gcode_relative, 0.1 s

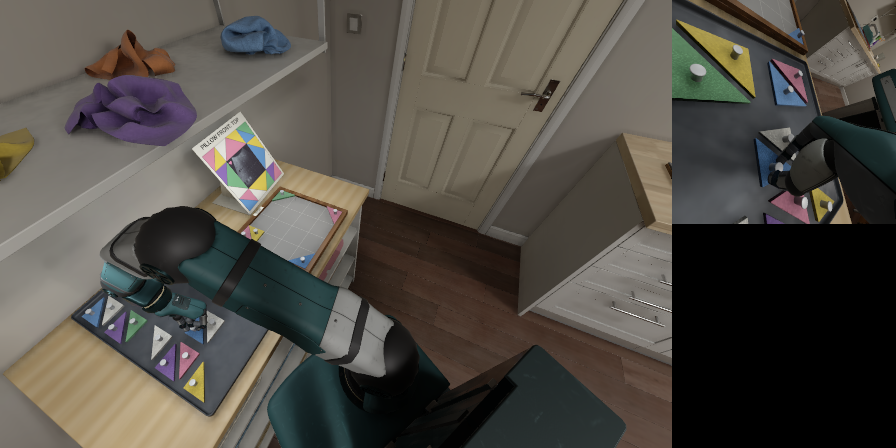R 439 307 31, -9 31 -95, -44 -86 -24, 3, tips 15 34 125, 16 60 126, 6 44 73. Base. Camera 4 130 769, 54 -37 -76, -56 -83 0

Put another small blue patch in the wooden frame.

G91 G1 X0.1 Y-0.6 Z5.5 A0.0 B0.0 C0.0 S0.0
